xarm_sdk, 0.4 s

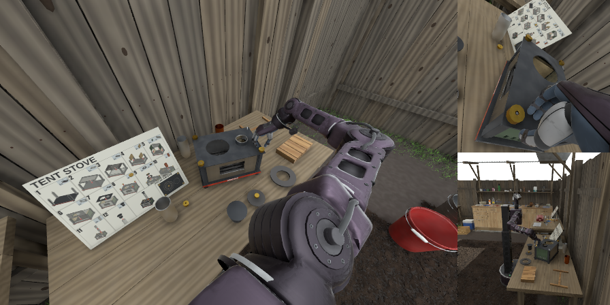R 294 -552 904, 0 0 -100, 83 55 0, 24, tips 13 21 105, 18 58 105, 4 57 105, -10 58 102, -23 60 92. Base. Head -52 46. Camera 99 -67 1373, 43 -55 -72, -79 -62 0
arm.set_servo_cartesian([293.8, -552.2, 903.6, 179.9, -0.1, 123.6])
arm.set_gripper_position(251)
arm.move_thumb(12.6, 21.1, 104.6)
arm.move_index(17.6, 57.5, 105.2)
arm.move_middle(3.6, 57.5, 105.4)
arm.move_ring(-10.3, 57.9, 102.1)
arm.move_little(-23.4, 59.9, 91.7)
base.move(0.0, 0.0, 0.0)
head.move(-52.0, 45.9)

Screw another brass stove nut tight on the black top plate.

arm.set_servo_cartesian([293.9, -552.5, 903.3, 179.9, -0.1, 123.6])
arm.set_gripper_position(564)
arm.move_thumb(12.6, 2.0, 105.6)
arm.move_index(18.6, 78.0, 106.5)
arm.move_middle(3.6, 73.6, 106.4)
arm.move_ring(-9.3, 40.9, 89.1)
arm.move_little(-20.4, 47.9, 87.7)
